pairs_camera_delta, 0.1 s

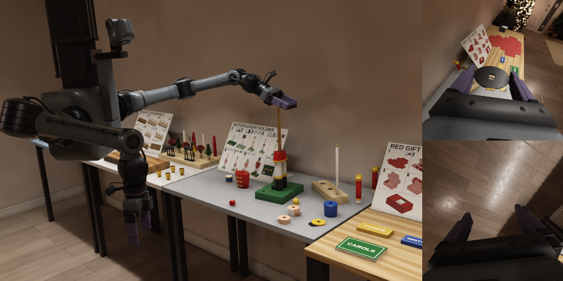R -213 280 1259, 7 97 24, 20 -24 95, 94. L 340 -157 1805, 76 48 -43, -59 23 -78, 74. Base. Camera 1532, -7 -97 -23

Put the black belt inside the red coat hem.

R: position x=+0 y=+0 z=+0 | L: position x=-3 y=-24 z=+40 rotation rx=+5.3 ry=+1.1 rz=+6.7 grip=-10 | base forward=+0 left=+0 turn_left=+0.0
